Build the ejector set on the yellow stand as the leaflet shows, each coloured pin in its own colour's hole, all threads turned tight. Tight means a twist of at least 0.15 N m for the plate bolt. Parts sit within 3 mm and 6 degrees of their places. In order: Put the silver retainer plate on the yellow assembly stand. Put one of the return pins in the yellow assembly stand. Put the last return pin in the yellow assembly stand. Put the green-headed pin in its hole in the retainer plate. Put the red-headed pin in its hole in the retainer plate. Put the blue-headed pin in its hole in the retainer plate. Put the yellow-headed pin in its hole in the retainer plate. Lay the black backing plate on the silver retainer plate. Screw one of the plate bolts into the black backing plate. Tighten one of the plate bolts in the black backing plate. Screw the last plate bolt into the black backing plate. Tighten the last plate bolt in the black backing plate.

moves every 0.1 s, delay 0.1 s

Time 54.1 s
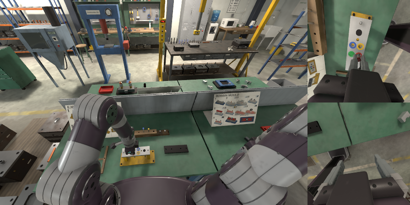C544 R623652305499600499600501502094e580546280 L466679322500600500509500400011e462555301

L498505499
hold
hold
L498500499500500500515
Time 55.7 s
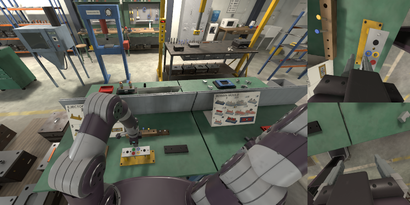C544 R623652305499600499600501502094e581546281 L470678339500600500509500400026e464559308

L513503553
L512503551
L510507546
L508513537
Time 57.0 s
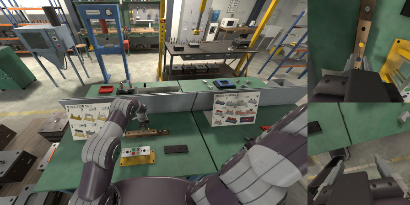C544 R623652305499600499600501502094e580546280 L478690374500600500509500400026e468583327

L499499499500500500473
hold
hold
hold
L499496499
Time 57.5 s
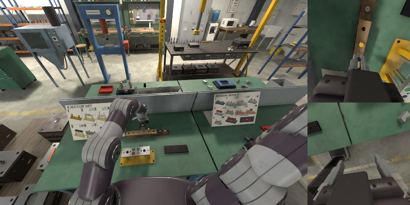C544 R623652305499600499600501502094e580546280 L478690374500600500509500400011e468583327

L499491498
L499480499
L499468499
L499460496
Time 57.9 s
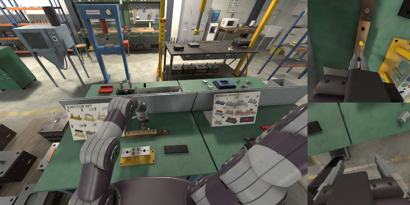C544 R623652305499600499600501502094e580546280 L478685374500600500509500400011e468580325

L498456492
L496458483
L494465472
L492475462
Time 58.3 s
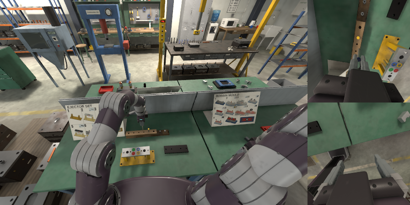C544 R623652305499600499600501502094e580546280 L477668369500600501509501400011e466567318

L491483454
L490488450
L490490449
L489490449
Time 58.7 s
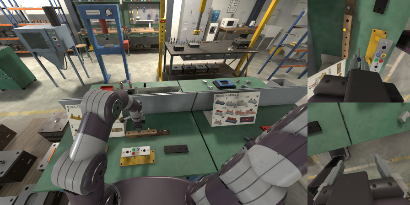C544 R623652305499600499600501502094e580546280 L474661351500600501509501400011e464554305

L489490448
L490493452
L492498460
L494503473
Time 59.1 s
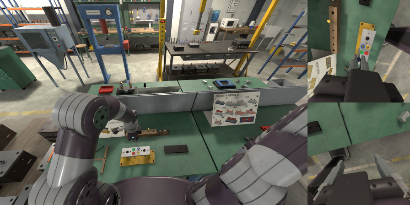C544 R623652305499600499600501502094e581546281 L471658331500600501509501400011e461546291

L496507486
L498507494
hold
hold
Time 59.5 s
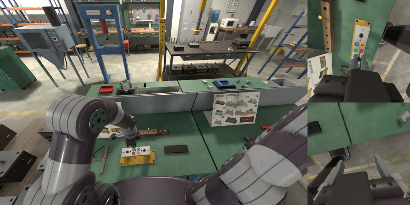C544 R623652305499600499600501502094e581546280 L470661325500600500509500400011e460545288

hold
hold
hold
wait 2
L502500502
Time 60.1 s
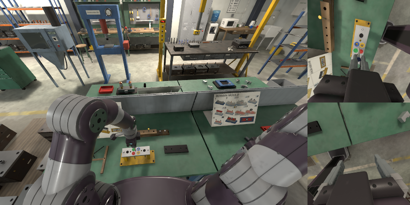C544 R623652305499600499600501502094e581546280 L470661325500600500509500400011e460545288

L504500504
L506500506
L507500506
L505502505
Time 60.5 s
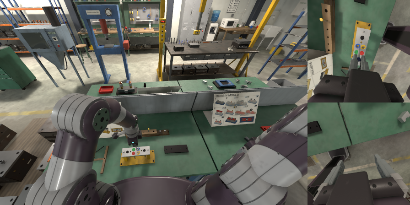C544 R623652305499600499600501502094e581546280 L472661328500600500509500400011e461546289

L503503504
L501505502
L500505500
L499506499
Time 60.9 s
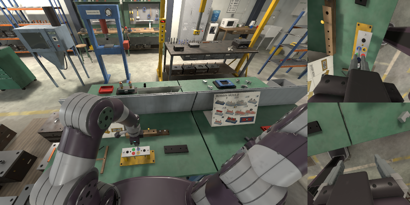C544 R623652305499600499600501502094e580546280 L474663329500600500509500400011e463547292

L499505499
L499503499
hold
hold
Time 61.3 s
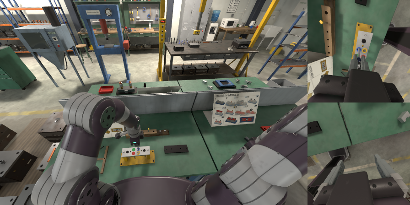C544 R623652305499600499600501502094e581546280 L474665329500600500509500400011e463548293

hold
L498506499
L498514499
Re500501500 L499523499e506511518
L499528499
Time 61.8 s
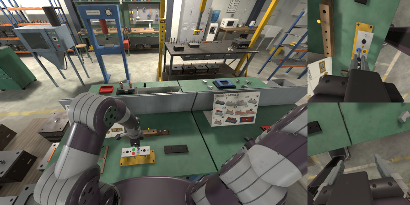C544 R623652305499600499600501502094e581546281 L473669329500600500509500400011e464550295

L499529498
L499525498
L499518498
L499511499
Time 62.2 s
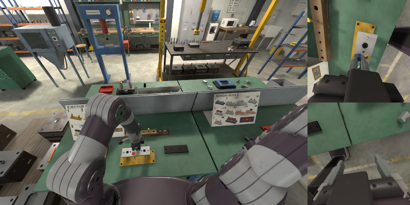C544 R623652305499600499600501502094e580547280 L474680329500600500509500400011e466557304

L498505499
hold
hold
L499499498500500500515
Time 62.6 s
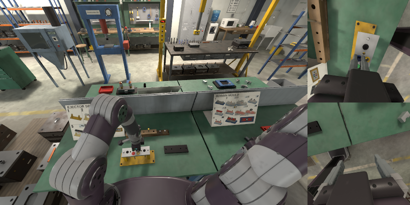C544 R623652305499600499600501502094e580547280 L473683329500600500509500400011e467560306

hold
hold
hold
L499499500
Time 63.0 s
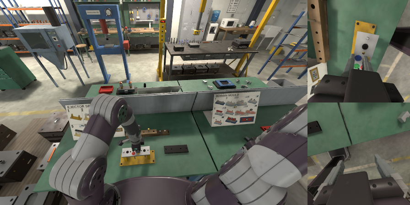C544 R623652305499600499600501502094e580547280 L474683329500600500509500400026e467560306

L500495502
L501491505
L504490515
L507492525
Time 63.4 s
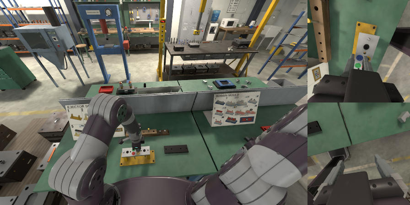C544 R623652305499600499600501502094e580547280 L474680331500600500509500400026e467559305

L512498537
L515503544
L516506548
L516506549
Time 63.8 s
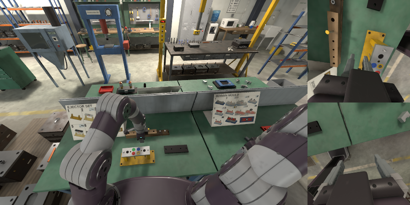C544 R623652305499600499600501502094e580547280 L480680347500600499509499400026e469562311

L515506549
L514507547
L513512540
L510517531
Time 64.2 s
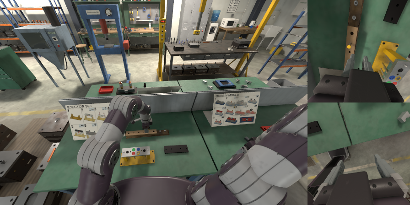C544 R623652305499600499600501502094e580547280 L486683367499600499509499400026e472574321

L506520519
L503522510
L501518503
L499512500
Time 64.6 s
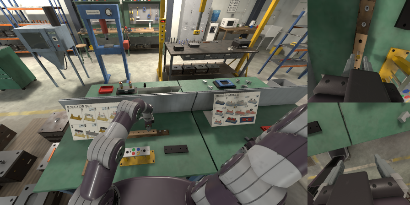C544 R623652305499600499600501502094e580546280 L488692375499600499509499400026e474585327

L499505499
hold
hold
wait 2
L499499499500500500473
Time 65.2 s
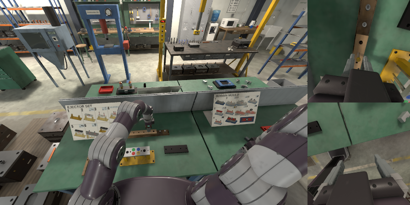C544 R623652305499600499600501502094e580547280 L488694375500600500509500400026e474588327

hold
hold
hold
L499496499
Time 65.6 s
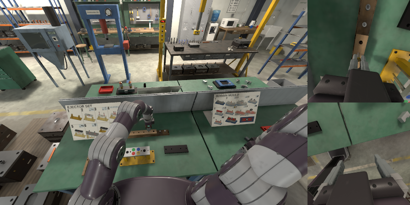C544 R623652305499600499600501502094e580547280 L488694375500600500509500400011e474588327

L499490499
L499479499
L499467499
L498458496
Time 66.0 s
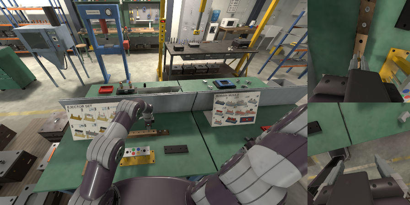C544 R623652305499600499600501502094e580547280 L488688375500600500509500400011e474585326

L496455490
L492459481
L487467470
L483477460
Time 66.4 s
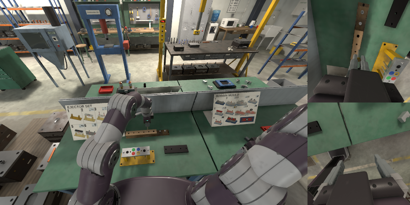C544 R623652305499600499600501502094e580547280 L487671370500600501509501400011e472571320

L480484452
L479488449499500500500
L479490449
L480490448
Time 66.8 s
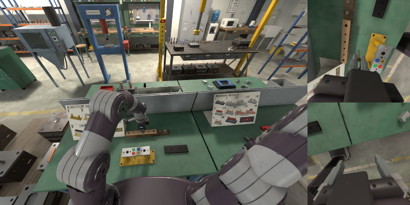C544 R623652305499600499600501502094e580547280 L479665351500600501509501400011e467557307

L480490449
L481493453
L484499461
L488504472
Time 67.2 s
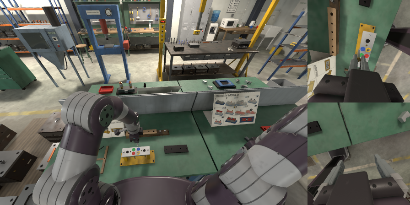C544 R623652306499600499600501502094e580547281 L472662331500600501509501400011e462548294

L492507484
L496507493
hold
hold
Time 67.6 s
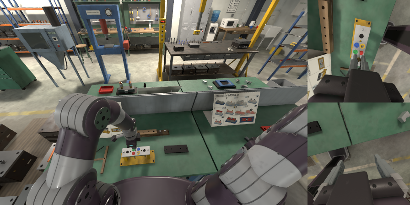C544 R623652305499600499600501502094e580547280 L470665325500600500509500400011e461547291

hold
hold
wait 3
L502500497
L505500495
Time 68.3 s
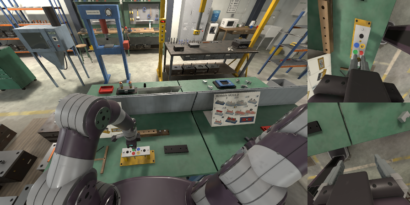C544 R623652305499600499600501502094e580547280 L470665325500600500509500400011e461547291

L508500494
L508500494
L506501495
L504503496
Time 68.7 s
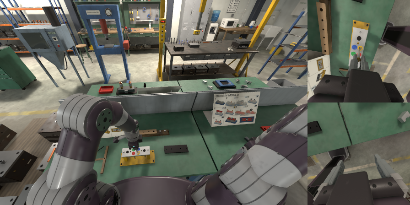C544 R623652305499600499600501502094e580547280 L473665324500600500509500400011e463547290

L502505498
L500506499
L499506499
L499505499
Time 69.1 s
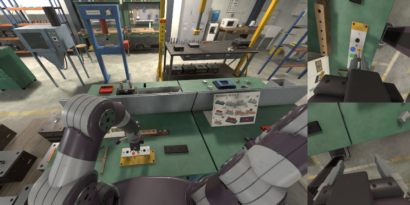C544 R623652305499600499600501502094e580547280 L474667323500600500509500400011e464548292

L499503499
hold
hold
hold
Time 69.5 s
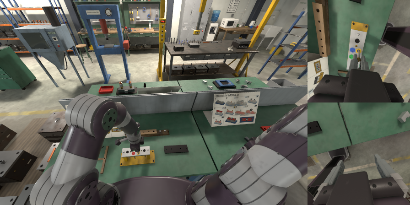C544 R623652305499600499600501502094e580547280 L474669323500600500509500400011e464549293

L498508500
L498517500
L499526499
L499529499
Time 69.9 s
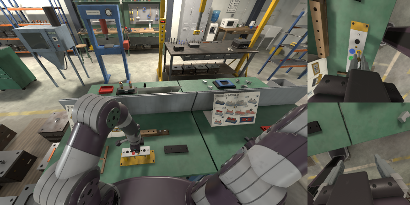C544 R623652305499600499600501502094e580547280 L474673323500600500509500400011e465551296

L499524499
L499514499
L499506499
hold
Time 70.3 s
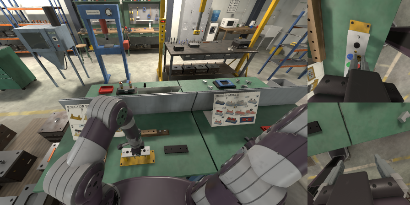C544 R623652305499600499600501502094e580547280 L474682323500600500509500400011e467558302

hold
hold
L499500499500500500515
hold
hold
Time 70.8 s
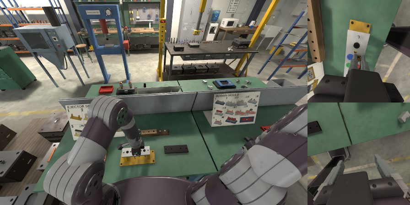C544 R623652305499600499600501502094e580547280 L474683323500600500509500400015e468559303

hold
L499498499
L500493499
L503487500500500500540
L513485503500500500540
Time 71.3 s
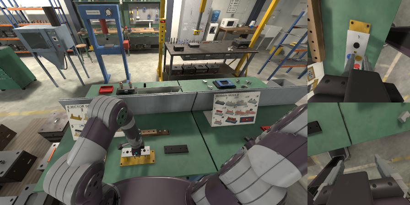C544 R623652305499600499600501502094e580547280 L474682323500600500509500400026e468558302

L524486506500500500540
L537492510500500500511
L546500513
L550506514500501499500
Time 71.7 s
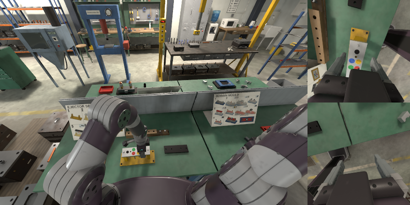C544 R623652306499600499600501502094e581547281 L484676326499600500509500400076e472556299

L551508513
L551509513
L551510514500501498500
L551510514
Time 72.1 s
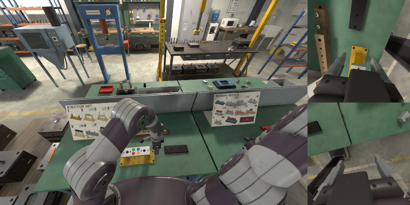C544 R623652305499600499600501502094e580547280 L505679332499600500508500400076e485563302

L551510513
L549515512
L545520512500501499500
L535526509
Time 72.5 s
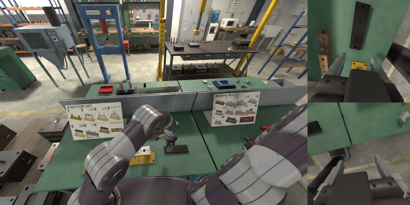C544 R623652305499600499600501502094e580546280 L526685338499600500508500400076e497574305

L525529506
L514525503
L506518502
L501509500
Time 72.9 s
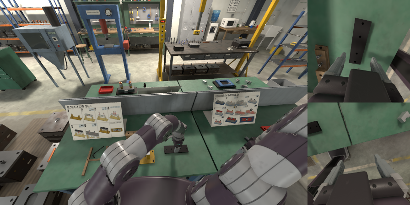C544 R623652305499600499600501502094e580546280 L538695341499600499507499400076e504587308

hold
hold
hold
hold
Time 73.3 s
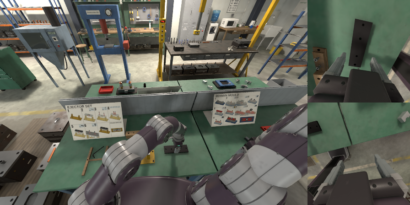C544 R623652305499600499600501502094e580546280 L538698341500600500507500400076e505589308

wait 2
L501503501
L502508502
L503515502501501500500
L503520501
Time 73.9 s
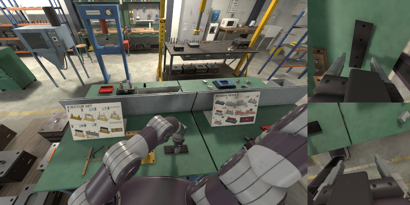C544 R623652305499600499600501502094e580546280 L539700342500600500507500400076e505591309

L502524500
L500523500
L499518499
L499512499
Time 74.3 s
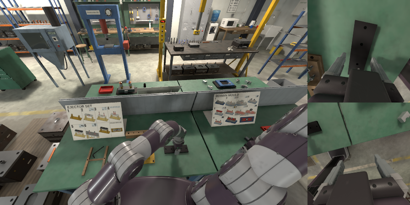C544 R623652305499600499600501502094e580546280 L540709343500600500506500400076e507600310

L499506499
hold
hold
hold
hold
